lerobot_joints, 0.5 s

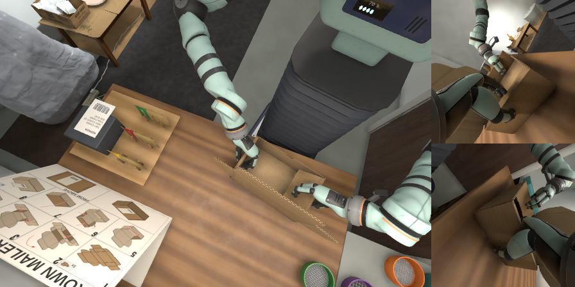R joints 43 51 -62 105 69 -42 -24, 451 -108 15, 38 -1 -93, 5 100 1, 6, tips 12 30 104, 17 48 103, 4 49 105. L joints 25 19 -12 98 94 -96 -39, 456 94 58, 20 -21 -96, 3 98 -21, 35, tips 12 -17 103, 17 -63 104, 4 -66 104. Torso joints 262. Base. Camera 633 -72 662, -27 -20 -94, -56 83 -2
{"right_j1.pos": 43.1, "right_j2.pos": 51.2, "right_j3.pos": -61.7, "right_j4.pos": 105.4, "right_j5.pos": 68.7, "right_j6.pos": -42.3, "right_j7.pos": -24.1, "right_grip.pos": 7, "right_thumb_x.pos": 11.8, "right_thumb_y.pos": 30.1, "right_thumb_z.pos": 103.6, "right_index_x.pos": 17.2, "right_index_y.pos": 48.1, "right_index_z.pos": 103.4, "right_middle_x.pos": 4.0, "right_middle_y.pos": 48.9, "right_middle_z.pos": 104.6, "left_j1.pos": 24.8, "left_j2.pos": 19.0, "left_j3.pos": -12.4, "left_j4.pos": 97.9, "left_j5.pos": 93.6, "left_j6.pos": -95.8, "left_j7.pos": -39.2, "left_grip.pos": 43, "left_thumb_x.pos": 12.2, "left_thumb_y.pos": -17.0, "left_thumb_z.pos": 103.3, "left_index_x.pos": 17.5, "left_index_y.pos": -63.1, "left_index_z.pos": 104.3, "left_middle_x.pos": 3.5, "left_middle_y.pos": -66.1, "left_middle_z.pos": 104.2, "t1.pos": 261.6, "forward.pos": 0.0, "left.pos": 0.0, "turn_left.pos": 0.0}

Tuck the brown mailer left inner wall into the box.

{"right_j1.pos": 43.0, "right_j2.pos": 50.6, "right_j3.pos": -62.2, "right_j4.pos": 104.1, "right_j5.pos": 68.6, "right_j6.pos": -42.3, "right_j7.pos": -24.7, "right_grip.pos": 0, "right_thumb_x.pos": 13.8, "right_thumb_y.pos": 37.0, "right_thumb_z.pos": 101.5, "right_index_x.pos": 17.1, "right_index_y.pos": 46.0, "right_index_z.pos": 103.7, "right_middle_x.pos": 4.1, "right_middle_y.pos": 47.6, "right_middle_z.pos": 104.1, "left_j1.pos": 18.0, "left_j2.pos": 14.9, "left_j3.pos": -17.9, "left_j4.pos": 106.6, "left_j5.pos": 63.4, "left_j6.pos": -88.1, "left_j7.pos": -43.3, "left_grip.pos": 10, "left_thumb_x.pos": 13.8, "left_thumb_y.pos": -29.4, "left_thumb_z.pos": 101.6, "left_index_x.pos": 17.6, "left_index_y.pos": -55.4, "left_index_z.pos": 103.6, "left_middle_x.pos": 3.6, "left_middle_y.pos": -61.2, "left_middle_z.pos": 104.2, "t1.pos": 260.7, "forward.pos": 0.0, "left.pos": 0.0, "turn_left.pos": 0.0}
